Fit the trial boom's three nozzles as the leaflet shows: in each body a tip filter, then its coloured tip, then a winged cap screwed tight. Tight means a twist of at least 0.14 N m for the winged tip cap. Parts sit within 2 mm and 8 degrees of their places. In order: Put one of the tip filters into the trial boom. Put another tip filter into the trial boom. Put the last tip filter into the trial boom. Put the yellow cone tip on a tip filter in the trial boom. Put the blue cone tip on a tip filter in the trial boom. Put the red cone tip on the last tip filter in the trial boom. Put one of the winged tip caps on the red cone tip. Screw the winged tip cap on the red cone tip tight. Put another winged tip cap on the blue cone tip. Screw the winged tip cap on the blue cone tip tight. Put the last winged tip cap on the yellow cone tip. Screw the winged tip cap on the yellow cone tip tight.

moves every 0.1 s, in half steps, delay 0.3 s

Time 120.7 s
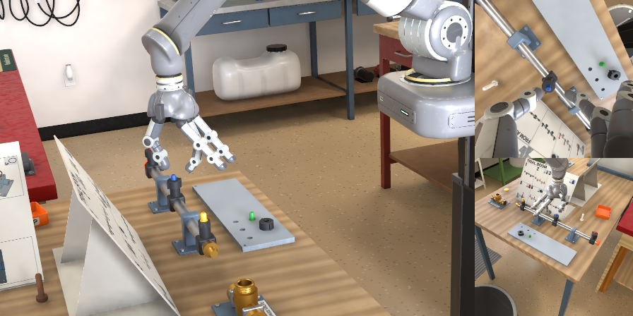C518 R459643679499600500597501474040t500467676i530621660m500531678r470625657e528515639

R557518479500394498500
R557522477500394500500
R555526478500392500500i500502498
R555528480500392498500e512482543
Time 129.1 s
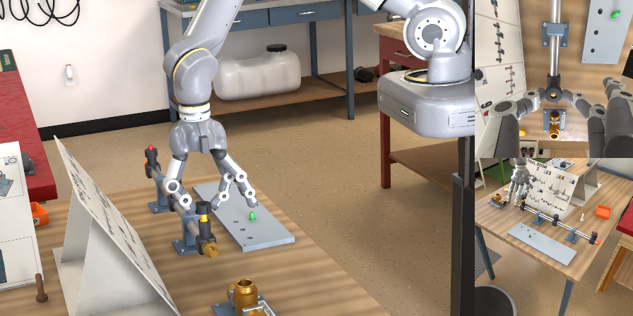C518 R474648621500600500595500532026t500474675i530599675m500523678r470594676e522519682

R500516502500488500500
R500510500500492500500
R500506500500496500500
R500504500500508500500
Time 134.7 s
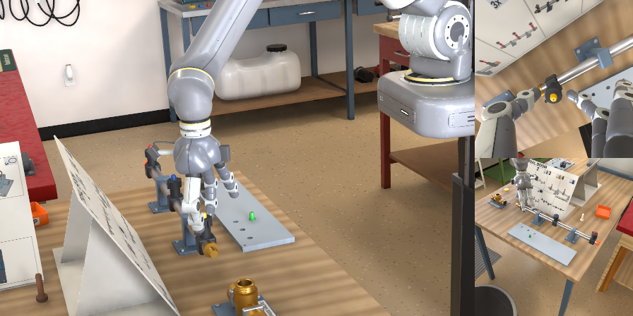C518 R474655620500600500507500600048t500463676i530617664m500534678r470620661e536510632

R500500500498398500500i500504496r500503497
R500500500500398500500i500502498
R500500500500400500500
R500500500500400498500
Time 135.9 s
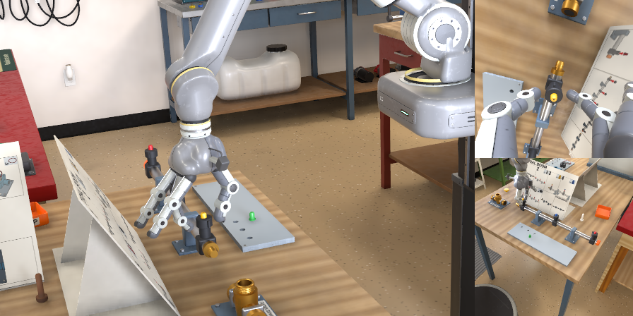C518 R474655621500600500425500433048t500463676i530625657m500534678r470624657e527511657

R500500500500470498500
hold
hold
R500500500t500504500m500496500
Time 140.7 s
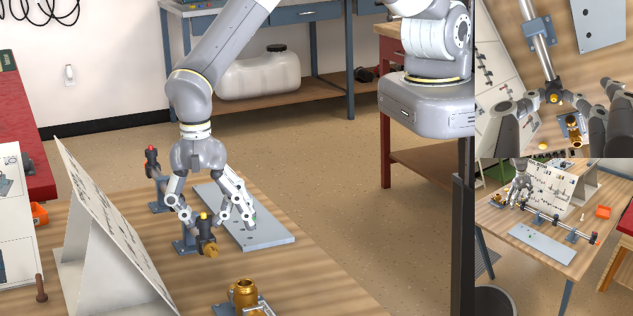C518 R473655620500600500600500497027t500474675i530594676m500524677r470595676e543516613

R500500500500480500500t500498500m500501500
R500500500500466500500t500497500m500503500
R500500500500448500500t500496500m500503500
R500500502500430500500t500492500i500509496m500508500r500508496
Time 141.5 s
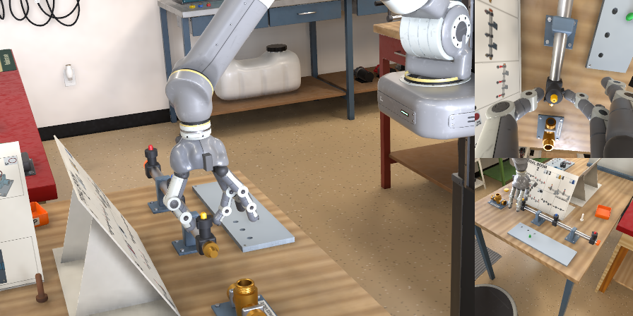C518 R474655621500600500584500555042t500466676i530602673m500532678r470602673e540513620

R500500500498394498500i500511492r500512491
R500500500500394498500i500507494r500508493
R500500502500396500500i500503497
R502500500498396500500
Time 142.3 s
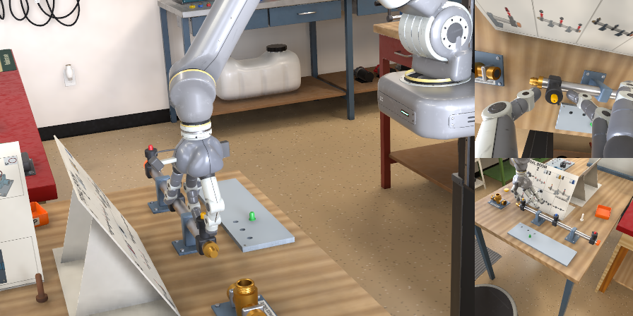C518 R474655620500600500440499580048t500463676i530621660m500535678r470624657e533509639

R500500500500394500500i500503497
R500500502500394500500
R500500502500396500500i500503497
R500500500500396500500
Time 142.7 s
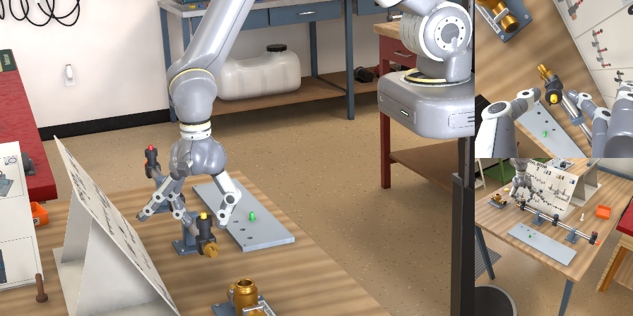C518 R473655620500600500401500510048t500463676i530621661m500535678r470624657e530510647

R500500500500396498500
R500500500500396498500i500503497
R500500500500396500500
R500500500500396500500i500503497
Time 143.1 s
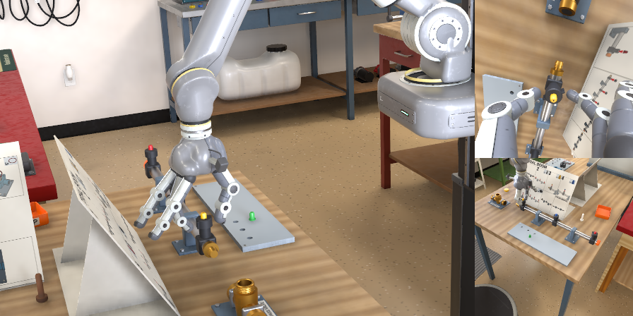C518 R474655620500600500425500434048t500463676i530619662m500535678r470624657e528511655

R500500500500400500500i500506494
R500500502500408500500
R500500502500424500500
R500500500500444500500
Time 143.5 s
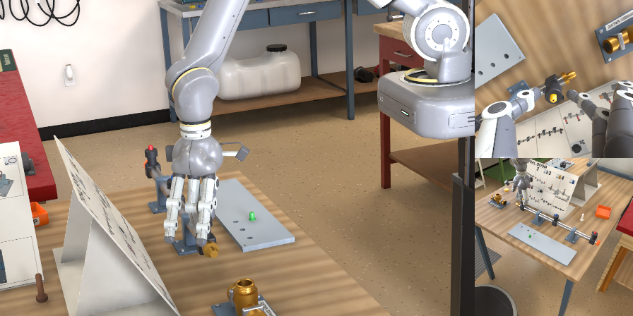C518 R473655620500600500495500400048t500463676i530618663m500535678r470624657e525513663

R500500498500470500500
hold
hold
hold
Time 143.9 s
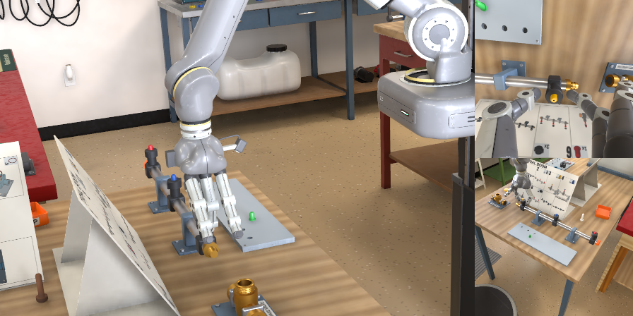C518 R473655620500600500538500408048t500463676i530619662m500535678r470624657e524515667

Rt500505500m500495500
hold
hold
Rt500505500m500495500
Rt500505500m500495500
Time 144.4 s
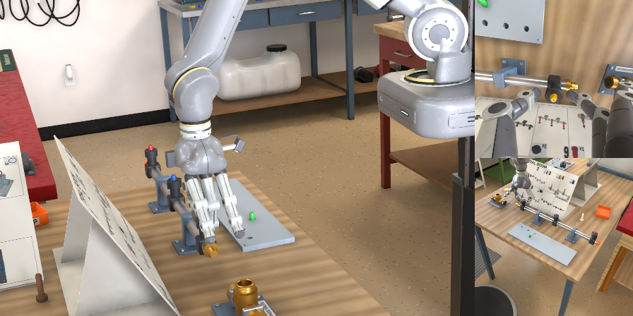C518 R473655620500600500538500407042t500466676i530619662m500532678r470624657e524515667

hold
Rt500505500m500495500
Rt500505500m500495500
Rt500501500m500499500
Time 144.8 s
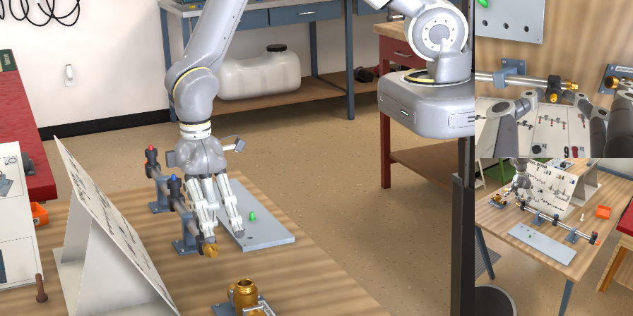C518 R473655620500600500538500407032t500471676i530619662m500527678r470624657e524515667

Rt500508497i500504497m500487495r500497503
Rt500516494i500501500m500474490r500494505
Rt500522491i500496503m500466484r500493506
R500500502500512500500i500492507m500467485r500492506
R500500502500532500500t500522491i500491506m500467485r500492506
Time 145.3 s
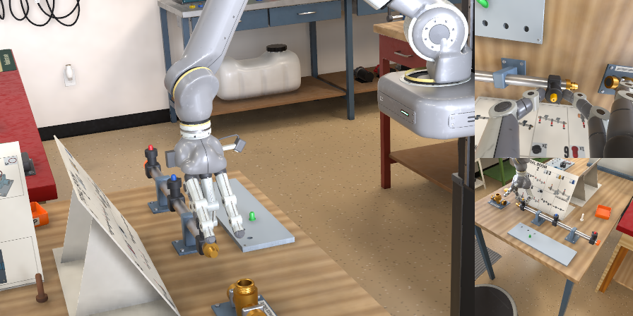C518 R473655620500600500538500407027t500473675i530621661m500524678r470622659e524515667

R500500502500558500500t500522492i500494504r500492506
R500500502500584500500i500494504r500492505
R500498500500596500500i500492505r500492505
R502498500500600500500t500521492r500492505e507492472
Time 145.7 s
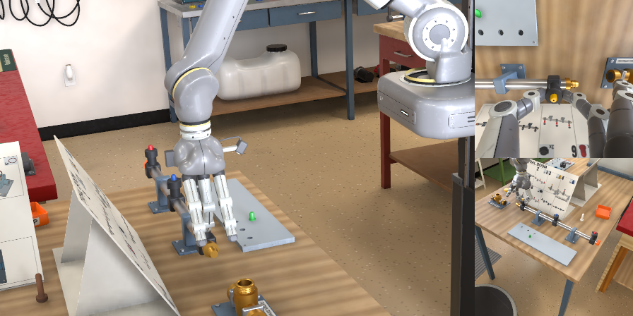C518 R473655620500600500514500401026t500474675i530610668m500524677r470613666e525514665

R502500500500602500500r500492505
R500500500500600500500i500497502r500492505
R500500500500600500500
R500500500500600500500
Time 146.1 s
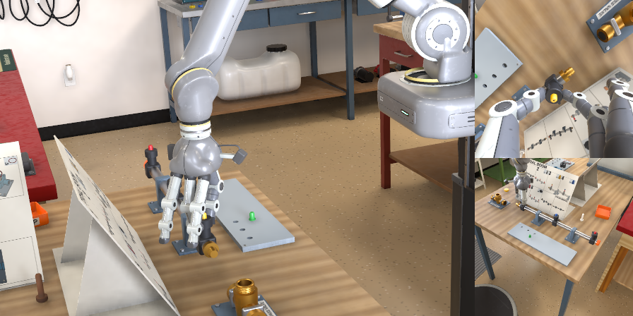C518 R473655621500600500441500420026t500474675i530603673m500524677r470604672e527512658

R500500500500600500500
R500500500500600500500i500501499r500499500
R500500500500600500500
R500500500500600500500
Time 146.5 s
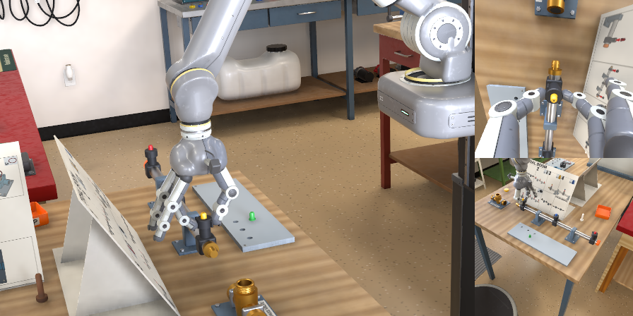C518 R474655621500600500401500485026t500474675i530601674m500524677r470598675e529510650

R500500500500602500500i500498501r500498501
R500500500500602500500
R500500500500600500500
R500500500500600500500
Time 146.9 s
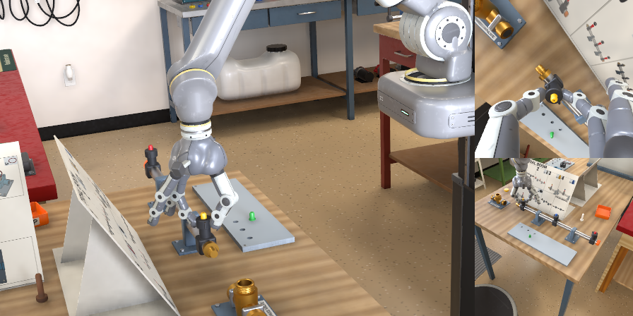C518 R474655621500600500419500559026t500474675i530602673m500524677r470597675e532509642

R500500500500600500500e512504465
R500500500502600500500
R500500500500600500500
R500500500500600500500
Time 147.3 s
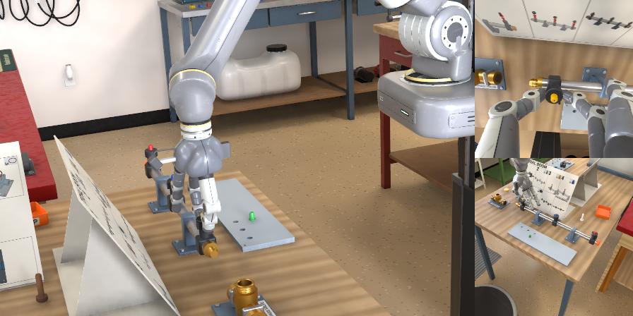C518 R474656620500600500484500599026t500474675i530600674m500524677r470595676e535510633

R500500502500600500500
R500500502500598500500
R500500502500584500500e511510470
R500500502502564500500
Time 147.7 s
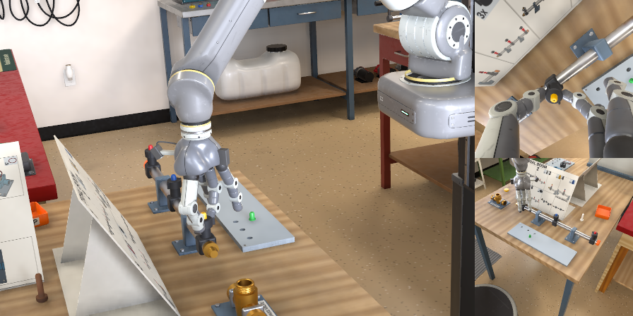C518 R474656620500600500559500581026t500474675i530600674m500523677r470595676e538512624

R500500502502540500500
R500498502500516500500
hold
R500500502
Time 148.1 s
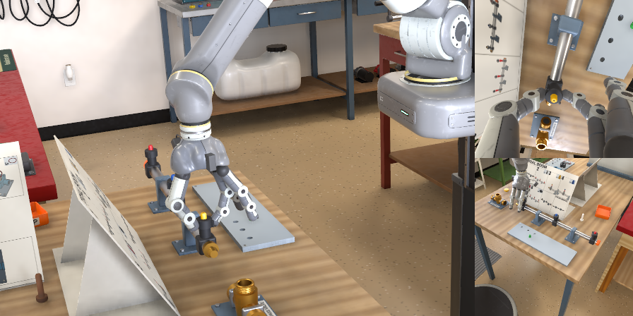C518 R474656620500600500591500542026t500474675i530600674m500523677r470595676e541514618

hold
R500498502500506500500
R500500502500514500500
R500500502500520500500
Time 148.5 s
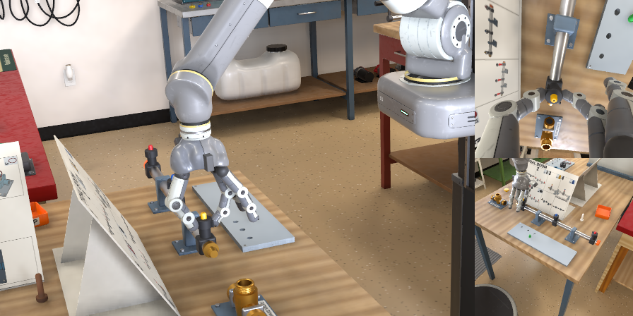C518 R474656620500600500591500541026t500474675i530600674m500523677r470595676e541514618

R500498502500522500500
R500500500500524500500
R500500500500524500500
R500498502500522500500
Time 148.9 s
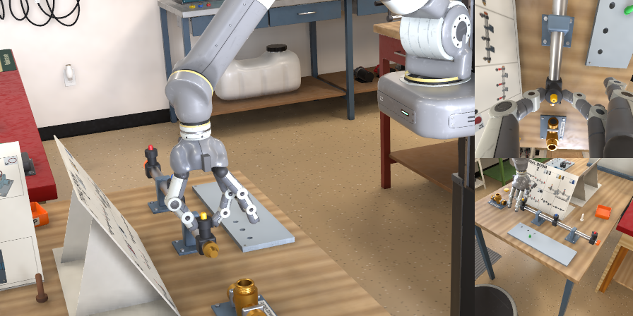C518 R474656620500600500596500529026t500474675i530600674m500523677r470595676e541515617

R500498500500522500500
R500500500500524500500
R500498500500524502500
R500498500500522502500
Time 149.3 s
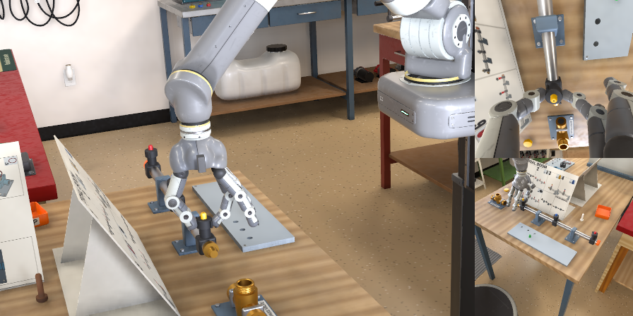C518 R474656620500600500599500513025t500474675i530600674m500523677r470595676e542516614

R500500500500522500500
R500500500500520500500
R500500500500516500500e507508482
R500500500500512500500
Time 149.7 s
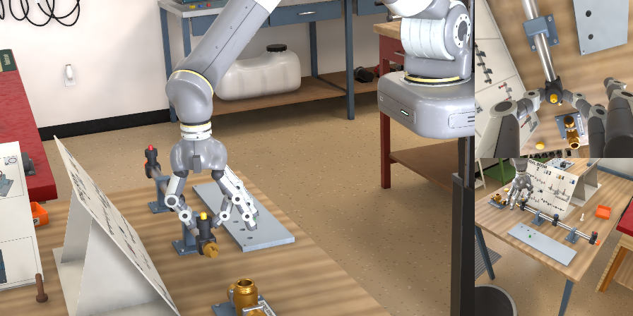C518 R474656620500600500600500496025t500475675i530600674m500523677r470595676e543517612

R500500500500510500500e506508487
R500500500500498500500e500500500
hold
hold
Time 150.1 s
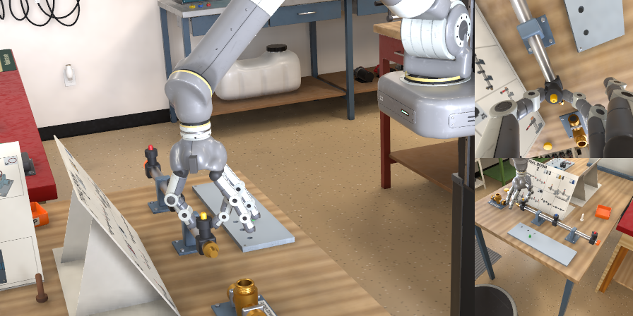C518 R474656620500600500599500488026t500474675i530600674m500523677r470595676e544518609

hold
hold
Rt500515495i500499500m500476491
Rt500504499m500493498
Rt500499500i500501500m500501500
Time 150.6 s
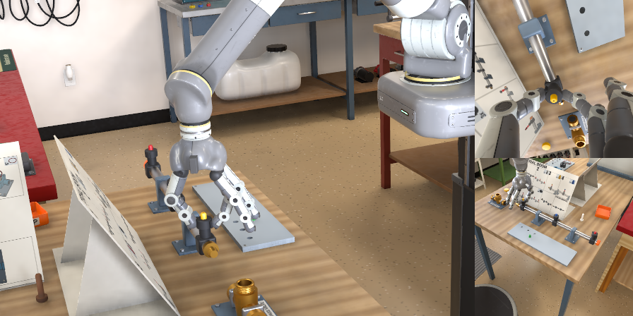C518 R474656620500600500600500491025t500474675i530600674m500523677r470595676e544518610

Rt500498500i500501500m500502500
Rt500497500m500503500
Rt500496500i500501499m500504500r500502499
Rt500485500i500512492m500514500r500515491
Ri500518488r500520488
Rt500489500i500519487r500523485
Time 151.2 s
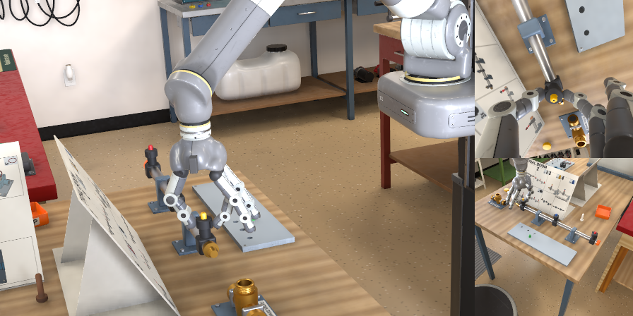C518 R474656620500600500600500490033t500471676i530600675m500527678r470595676e544518610

Ri500514490r500516488
Ri500508493r500510492
Ri500504496r500506495
R500498500i500503497
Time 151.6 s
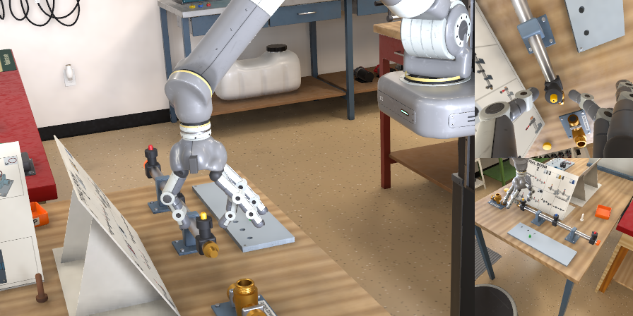C518 R474656620500600500600500490058t500458676i530620661m500540678r470618662e544518610

R500492500i500503497
R500482502i500503497
R500468502i500503497
R502456502i500503497
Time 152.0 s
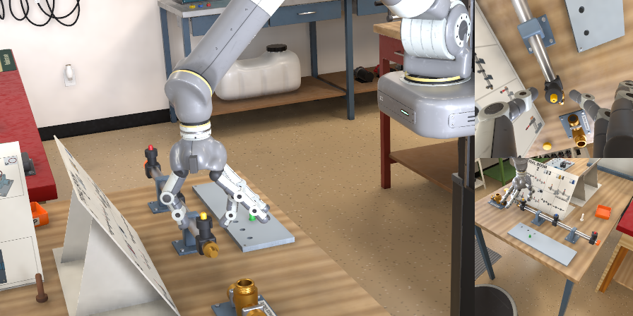C518 R474655620500600500600500490059t500458676i530620661m500540678r470624657e544517610

R511442502i500503497e536474495
R523432506i500506495e548466495
R547432512i500507494
R565436521
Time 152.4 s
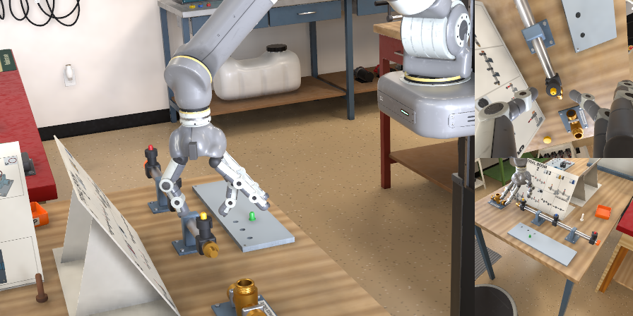C518 R474645621500600500600500490059t500458676i530618663m500540678r470624657e549512611

R571448523e570450516
R571462521e567464508
R562474517e555470510
R550478515e544478508
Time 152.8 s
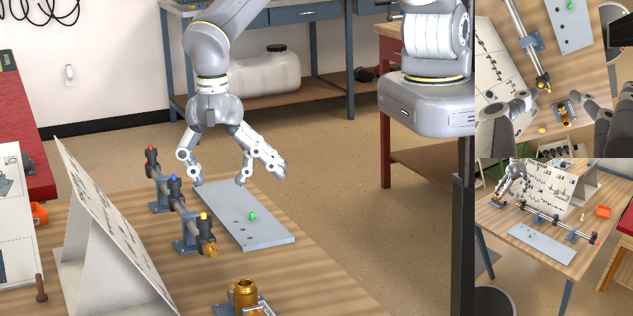C518 R487631625499600500600501490059t500458676i530624657m500540678r470624657e564500614

R537484513e535488500
R526490507e524496496
hold
hold
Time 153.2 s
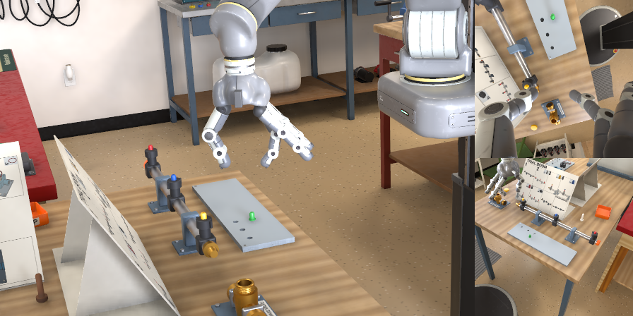C518 R498626628499600500600501490059t500458676i530625657m500540678r470624657e575495616

hold
hold
hold
hold
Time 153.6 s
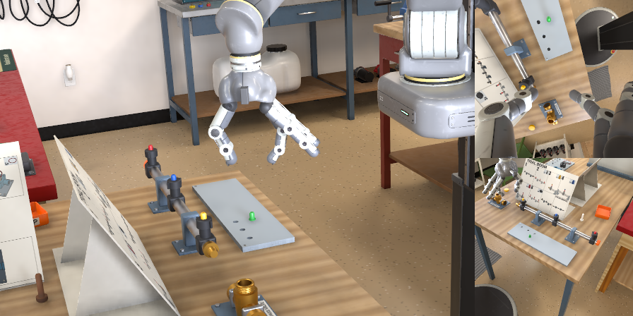C518 R500626629500600500600500490059t500458676i530625657m500540678r470624657e576495616

hold
hold
hold
hold
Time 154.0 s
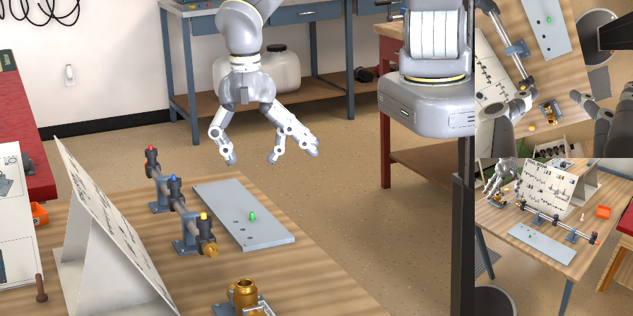C518 R500626629500600500600500490059t500458676i530625657m500540678r470624657e576495616

hold
hold
hold
hold
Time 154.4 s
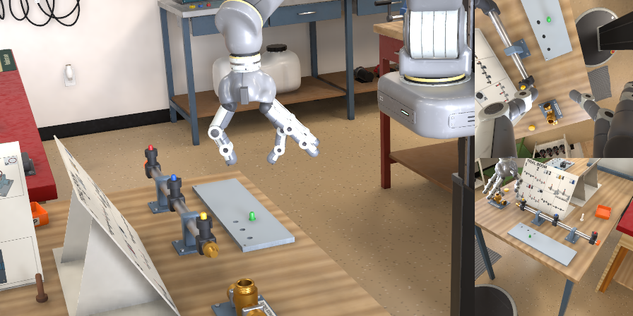C518 R500626629500600500600500490059t500458676i530625657m500540678r470624657e576495616

done
